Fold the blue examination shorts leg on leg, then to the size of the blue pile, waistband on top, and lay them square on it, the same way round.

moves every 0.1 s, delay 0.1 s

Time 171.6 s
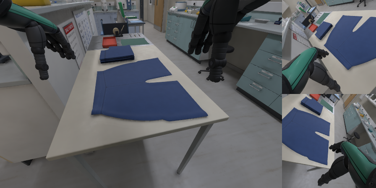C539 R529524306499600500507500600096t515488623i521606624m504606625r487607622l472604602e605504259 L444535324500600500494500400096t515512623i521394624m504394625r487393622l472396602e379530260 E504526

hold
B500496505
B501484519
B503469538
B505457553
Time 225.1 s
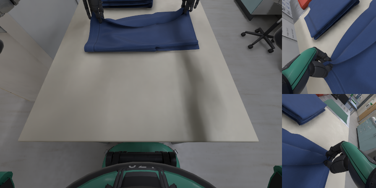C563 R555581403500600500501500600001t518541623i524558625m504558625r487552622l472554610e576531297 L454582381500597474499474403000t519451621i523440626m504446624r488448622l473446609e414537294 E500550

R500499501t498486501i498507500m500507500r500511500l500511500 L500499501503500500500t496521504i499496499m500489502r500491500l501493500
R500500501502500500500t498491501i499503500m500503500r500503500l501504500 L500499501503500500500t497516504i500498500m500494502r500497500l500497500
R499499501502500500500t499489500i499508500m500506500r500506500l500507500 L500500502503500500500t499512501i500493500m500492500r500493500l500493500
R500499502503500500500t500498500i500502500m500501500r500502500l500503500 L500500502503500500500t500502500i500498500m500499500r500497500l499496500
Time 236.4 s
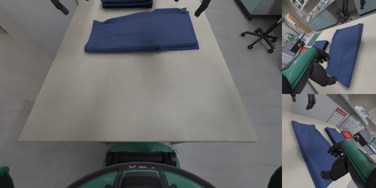C563 R533546343491599511435486575060t515509624i521585625m504585625r488586621l473587610e615517264 L452546342509599511432514428058t515489624i521416626m504415626r488414622l473414610e378528260 E500550

R498500490498497499500l500500499e501500499 Li500499500l500498499
Rl500499500e500500501 Ll499497499
Ll500498499
Ll499496499
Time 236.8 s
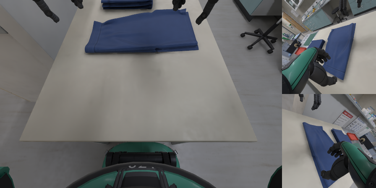C563 R532546336493599508430489571060t515510624i521584625m504585625r488585621l472587609e616517263 L449546337507599507429510430060t515490624i521415626m504415626r488415622l473417611e376528256 E500550

hold
L500499499
R499499500 L500499499l499497499
hold
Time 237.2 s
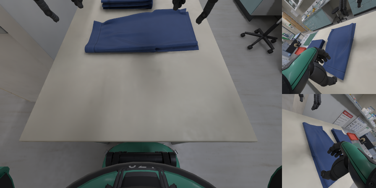C563 R532546336493599508430490571060t515510624i521584625m504585625r488585621l472587609e616517263 L449546337507599507429510430060t515490624i521415626m504415626r488415622l473415610e376528256 E500550

hold
hold
L500499500l500498499 E493499
Ll499497499 E474497
Ll500497499 E445493
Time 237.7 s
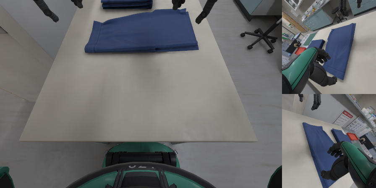C563 R531546336493599508430490571060t515510624i521584625m504585625r488585621l472587609e616517264 L449546336507599507430510430060t515490624i521415626m504415626r488415622l473416611e376528255 E500550

Ll499496499 E412489
E382485
E359482
E345480
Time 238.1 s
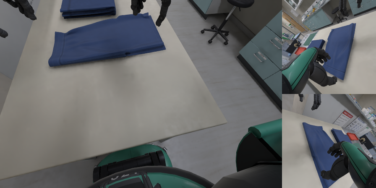C560 R500547341491599505412490547060t515510624i521584625m504585625r488585621l472587609e602518296 L421547317505599509453510412060t515490624i521415626m504415626r488415622l473416611e374529218 E483548

Ll499497499 E341480
E348481
R501500500 E366483
Ll500498499 E392486
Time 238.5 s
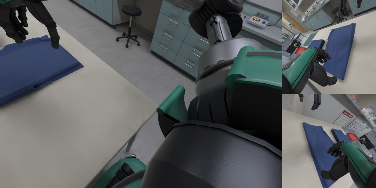C549 R434550318490599499402490485060t515510624i521584625m504585625r488585621l472587609e542521344 L385550251499599510516510402060t515490624i521415626m504415626r488415622l473416611e408532145 E445543

Ll499497499 E426490
Ll500497499
Ll499496499
hold
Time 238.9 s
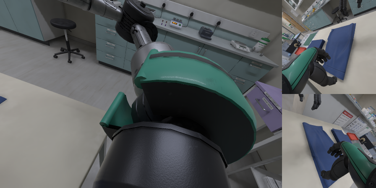C541 R406553286491599495415490448060t515510624i521584625m504585625r488585621l472587609e496523352 L387552206495599509552510415060t515490624i521415626m504415626r488415622l473417611e448535116 E423540

hold
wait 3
B499499500
B497494500
B494486500
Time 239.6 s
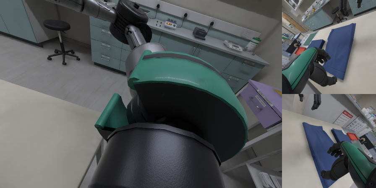C540 R405553284491599495416490446060t515510624i521584625m504585625r488585621l472587609e494524352 L387553204495599509554510416060t515490624i521415626m504415626r488415622l473415610e451535115 E422540

B490478500
B486472500
R502499502 B483465500
B480460500
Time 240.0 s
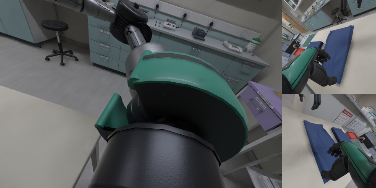C540 R405553284491599495416490446060t515510624i521584625m504585625r488585621l472587609e494523352 L387553204495599509554510416060t515490624i521415626m504415626r488415622l473415610e451535115 E422540

B478455500
B476452499
B475449500
B474448500
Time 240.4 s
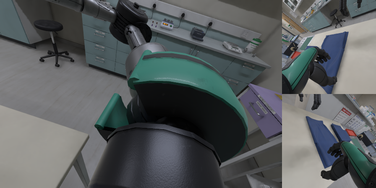C540 R405553284491599495416490446060t515510624i521584625m504585625r488585621l472587609e494524352 L387553204495599509554510416060t515490624i521415626m504415626r488415622l473415610e451535116 E422540

B475448500
B476450499
B477453500
B478457500
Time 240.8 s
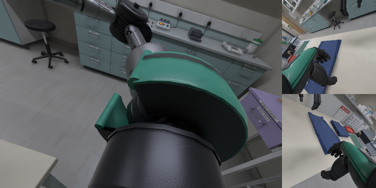C540 R405553284491599494416489447060t515510624i521584625m504585625r488585621l472587609e494524351 L387552204495599508554510416060t515490624i521415626m504415626r488415622l473415610e450535115 E422540

B481462500
B484468500
B488474500
B491482500
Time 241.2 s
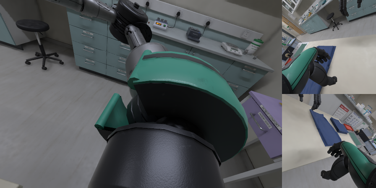C541 R405553284491599494416489447060t515510624i521584625m504585625r488585621l472587609e493524351 L387552204495600508554510416060t515490624i521415626m504415626r488415622l473415610e450535115 E422540

B495490500
hold
hold
hold
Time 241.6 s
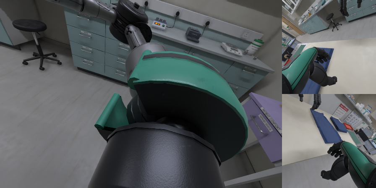C540 R405553284491599494416489447060t515510624i521584625m504585625r488585621l472587609e494524351 L387552204495600508554510416060t515490624i521415626m504415626r488415622l473415610e450535115 E422540

hold
hold
hold
hold
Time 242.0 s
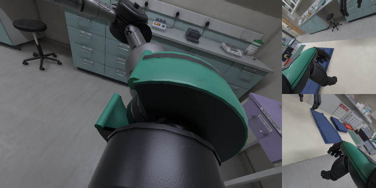C540 R405553284491599494416490447060t515510624i521584625m504585625r488585621l472587609e494524351 L387553204495599509554510416060t515490624i521415626m504415626r488415622l473415610e451535115 E422540

E501500
E513499
E536498
E568497
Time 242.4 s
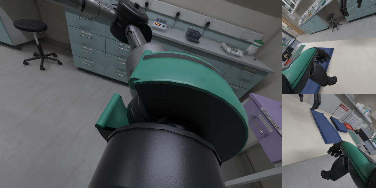C540 R406553285491599495416490447060t515510624i521584625m504585625r488585621l472587609e495523352 L387553205495599509553510416060t515490624i521415626m504415626r488415622l473415610e450535116 E423540

E601495
E629494
E648492
E658492
